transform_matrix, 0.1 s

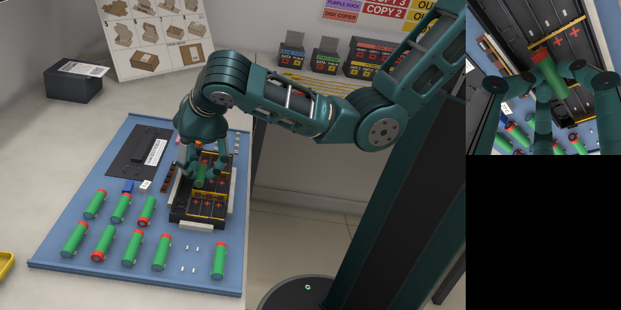R 406 -274 872, -4 -5 -100, 21 98 -6, 13, tips 0 -9 153, 23 13 155, -8 4 152. Base. Camera 769 194 1296, -59 -60 -54, -77 62 14
matrix: -0.977 0.209 -0.045 0.406 0.211 0.976 -0.052 -0.274 0.033 -0.060 -0.998 0.872; gripper: 0.013; thumb: 0.000 -0.009 0.153; index: 0.023 0.013 0.155; middle: -0.008 0.004 0.152
base: 0.000 0.000 0.000

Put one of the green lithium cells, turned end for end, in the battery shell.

matrix: -0.977 0.210 -0.034 0.405 0.211 0.977 -0.036 -0.274 0.025 -0.042 -0.999 0.870; gripper: 0.000; thumb: 0.000 -0.008 0.153; index: 0.014 0.008 0.152; middle: -0.006 0.003 0.151
